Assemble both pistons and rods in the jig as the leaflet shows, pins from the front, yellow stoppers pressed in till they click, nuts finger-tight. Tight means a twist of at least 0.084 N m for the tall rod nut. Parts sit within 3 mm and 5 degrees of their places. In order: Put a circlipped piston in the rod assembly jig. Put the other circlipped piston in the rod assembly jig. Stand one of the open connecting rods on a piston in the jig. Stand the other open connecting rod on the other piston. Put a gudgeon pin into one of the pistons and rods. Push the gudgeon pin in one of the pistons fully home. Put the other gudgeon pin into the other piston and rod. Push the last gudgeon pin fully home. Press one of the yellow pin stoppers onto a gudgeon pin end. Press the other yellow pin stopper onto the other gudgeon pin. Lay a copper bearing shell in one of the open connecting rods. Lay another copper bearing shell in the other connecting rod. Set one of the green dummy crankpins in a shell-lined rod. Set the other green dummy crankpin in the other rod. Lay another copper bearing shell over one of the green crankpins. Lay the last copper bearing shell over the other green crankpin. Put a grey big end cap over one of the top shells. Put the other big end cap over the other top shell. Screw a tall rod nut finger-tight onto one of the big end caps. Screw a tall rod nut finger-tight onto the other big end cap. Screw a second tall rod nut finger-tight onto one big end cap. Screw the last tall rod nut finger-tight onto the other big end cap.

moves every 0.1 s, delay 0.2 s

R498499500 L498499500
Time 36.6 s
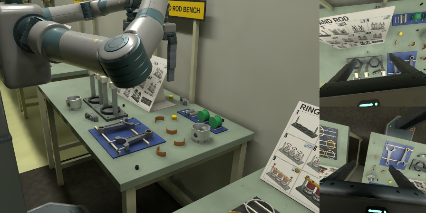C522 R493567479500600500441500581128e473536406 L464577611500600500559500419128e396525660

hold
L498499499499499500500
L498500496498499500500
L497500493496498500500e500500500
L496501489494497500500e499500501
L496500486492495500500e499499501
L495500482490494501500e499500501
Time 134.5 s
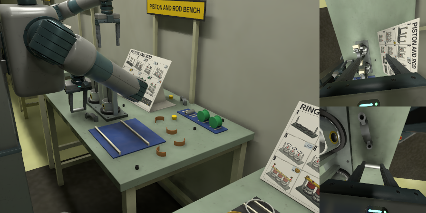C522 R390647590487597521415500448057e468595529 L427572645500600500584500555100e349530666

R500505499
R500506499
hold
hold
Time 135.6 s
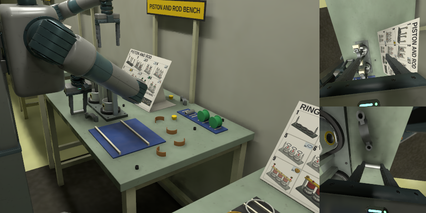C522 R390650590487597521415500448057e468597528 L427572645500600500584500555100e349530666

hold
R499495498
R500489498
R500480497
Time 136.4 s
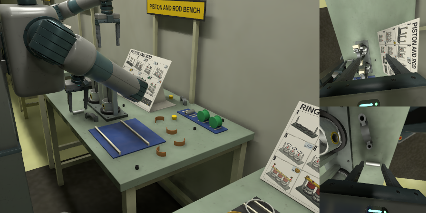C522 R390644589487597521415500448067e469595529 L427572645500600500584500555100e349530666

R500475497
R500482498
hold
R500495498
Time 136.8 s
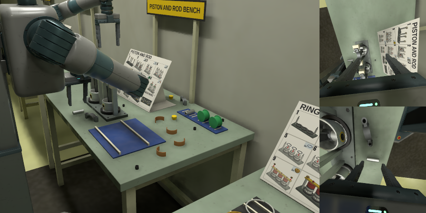C522 R390635589487597521415500448067e470590532 L427572645500600500584500555100e349530666

hold
hold
hold
R500499499
B495503500
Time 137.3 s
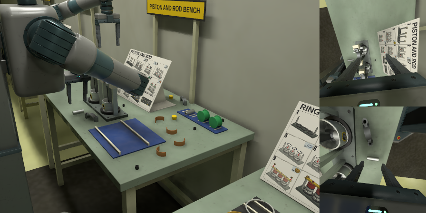C522 R391634589487597521415500448067e470590533 L427572645500600500584500555100e349530666

B486509500
B475517500
B466524500
B458529501
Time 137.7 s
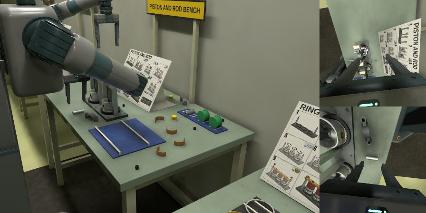C522 R386634589486597521415499448067e463590533 L422572645499600500584501555100e342530667

B452533501
B447536501
B445538500
B444538500
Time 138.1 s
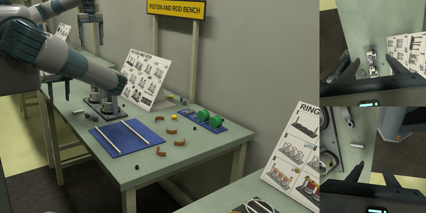C522 R364634590487597521415500448067e446590534 L400572647500600500584500555100e325530667

B445537501
B449535501
B454532501
B461527500
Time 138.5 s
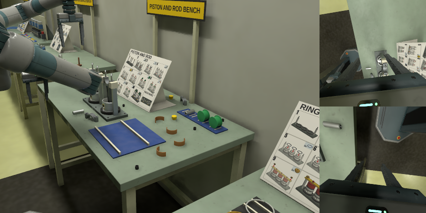C522 R336634592487597521415500447067e419590535 L372572648500600500584500555100e298530669

B470521500
B480514500
B490507501
hold
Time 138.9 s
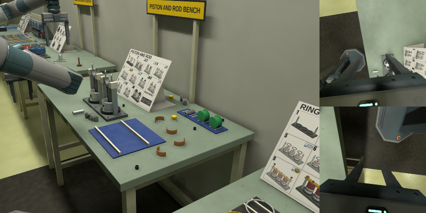C522 R318634593487597521415500447067e399590536 L353572649500600500584500555100e278530670

hold
hold
hold
hold
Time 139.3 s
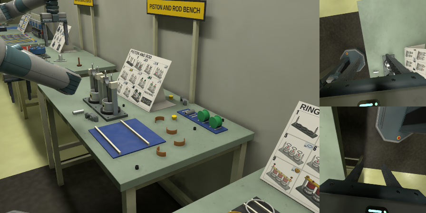C522 R317634593487597521415499447067e396590537 L353572649500600500584500555100e275530670

hold
hold
hold
hold
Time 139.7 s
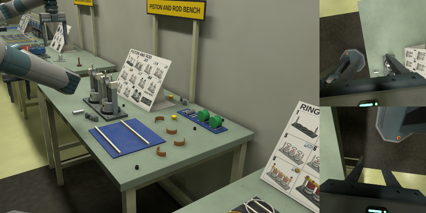C522 R316634593487597521415500447067e396590537 L352572649500600500583500555100e274530670

hold
hold
R508498497501497497500
R518497496502493494500
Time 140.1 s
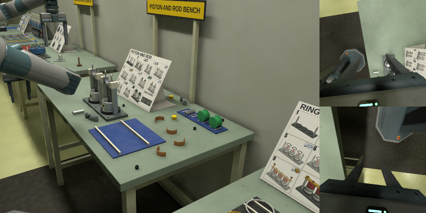C522 R316634593487597521415500447067e396590537 L352572649500600500583500555100e274530670

R530495495504487489500
R537494494504481486500
R543494493505476481500
R546493493504472477500
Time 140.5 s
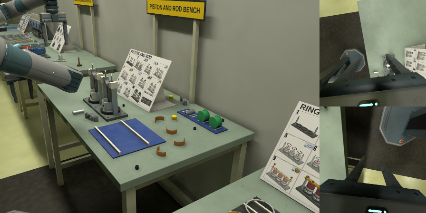C522 R324633592493597523421509439067e400585536 L352572649500600500583500555100e274530670

R548493493503469473500
R548492493502467471500
R548492493500466470500
R548491493498466469500
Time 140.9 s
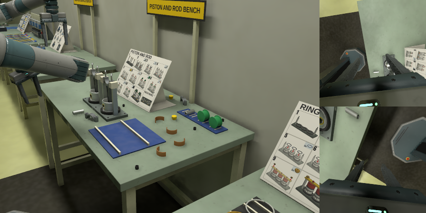C522 R338631591510596528449529419067e408573537 L352572649500600500583500555100e274530670

R547491493495467468500
R547491492493468468500
R547491493491469468500
R547490492490469468500
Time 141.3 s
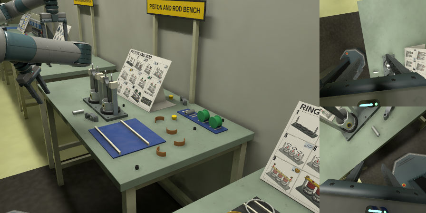C522 R351629589527591532486537408067e411561539 L352572649500600500583500555100e274530670

R548491492488471468500
R548492492488474470500
R548495492487478472500
R546499492488481476500
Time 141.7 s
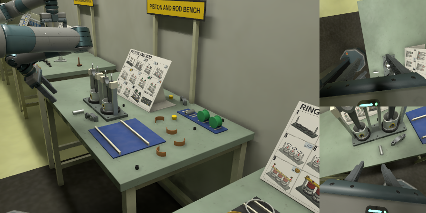C522 R365627588546582535528525407067e412546542 L352572649500600500583500555100e274530670

R540507492490486481500
R532515494493490487500
R520519495
R511519497e503518496
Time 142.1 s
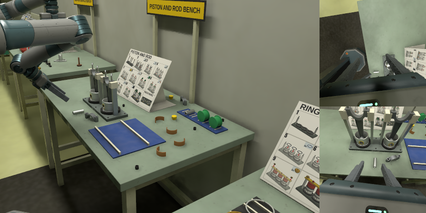C522 R379627586558573537549505413067e411537543 L352572649500600500583500555100e274530670

R504514497e504516496
Re504513496
hold
hold
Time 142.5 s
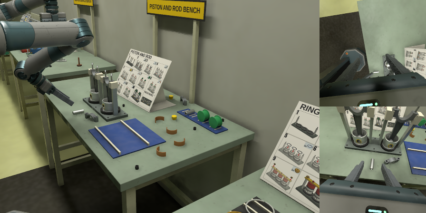C522 R383633585560571537552500415067e412541543 L352572649500600500583500555100e274530670

hold
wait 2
R501505500500500500475
R502513502e504517495
R504522503e505532491
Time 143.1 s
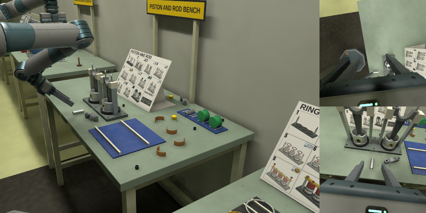C522 R383633585560571537552500415067e412541542 L352572649500600500583500555100e274530670

R506529503
R507531503
R506529503e501531492
R504523502e503529490
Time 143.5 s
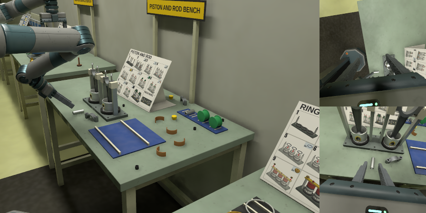C522 R384640587560571537552500415042e413550540 L352572649500600500583500555100e274530670

R503517501e504527489
R502510500e504518491
hold
hold
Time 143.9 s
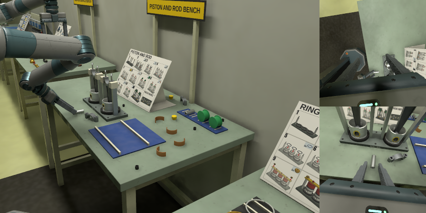C522 R386648588560571537552500415042e414558537 L352572649500600500583500555100e274530670

hold
hold
R500500498500500500460
R500500498500500500460
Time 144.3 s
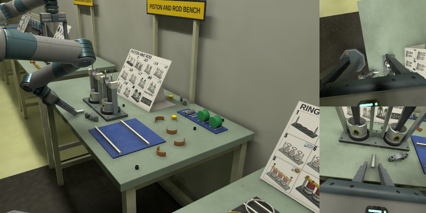C522 R386648588560571537552500415042e415559537 L352572649500600500583500555100e274530670

R500499498500500500472
hold
hold
hold
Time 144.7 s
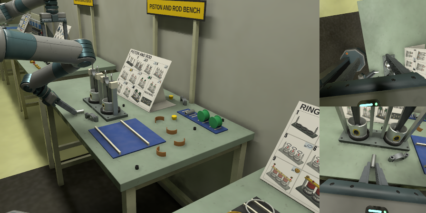C522 R386649588560571537552500415019e415559537 L352572649500600500583500555100e274530670

R500490499
R501480498
R505467493
R512460486
R525462475501499499500
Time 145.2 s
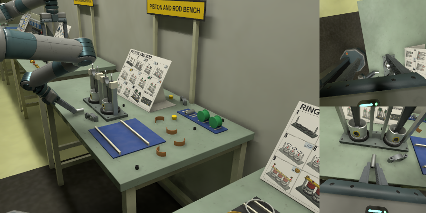C522 R386644587560571537552500415019e416556536 L352572649500600500583500555100e274530670

R537470466
R545483463
R548494468500499499500
R545503480
